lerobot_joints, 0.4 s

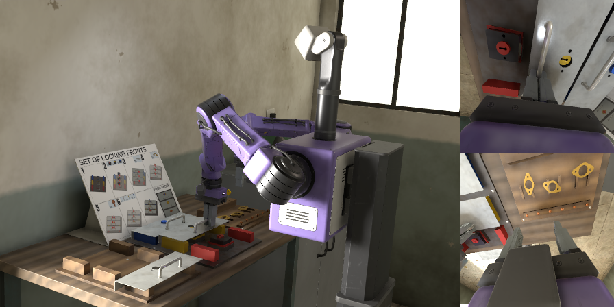R joints 103 73 82 115 -48 -113 81, 450 -315 158, 0 0 -100, -4 -100 0, 66. L joints 123 -13 44 84 -23 -59 -13, 454 -79 61, 0 -1 -100, 100 -4 0, 8. Torso joints 742. Base. Camera -502 1572 667, 47 -86 -19, -87 -48 6
{"right_j1.pos": 102.8, "right_j2.pos": 73.0, "right_j3.pos": 82.1, "right_j4.pos": 114.8, "right_j5.pos": -47.8, "right_j6.pos": -112.9, "right_j7.pos": 81.1, "right_grip.pos": 71, "left_j1.pos": 123.1, "left_j2.pos": -13.4, "left_j3.pos": 43.7, "left_j4.pos": 83.6, "left_j5.pos": -22.7, "left_j6.pos": -59.1, "left_j7.pos": -13.5, "left_grip.pos": 8, "t1.pos": 742.0, "forward.pos": 0.0, "left.pos": 0.0, "turn_left.pos": 0.0}

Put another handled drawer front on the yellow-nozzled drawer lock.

{"right_j1.pos": 102.8, "right_j2.pos": 73.0, "right_j3.pos": 82.1, "right_j4.pos": 114.8, "right_j5.pos": -47.8, "right_j6.pos": -112.9, "right_j7.pos": 81.2, "right_grip.pos": 71, "left_j1.pos": 123.2, "left_j2.pos": -13.8, "left_j3.pos": 43.5, "left_j4.pos": 83.6, "left_j5.pos": -22.9, "left_j6.pos": -59.1, "left_j7.pos": -13.2, "left_grip.pos": 0, "t1.pos": 742.1, "forward.pos": 0.0, "left.pos": 0.0, "turn_left.pos": 0.0}
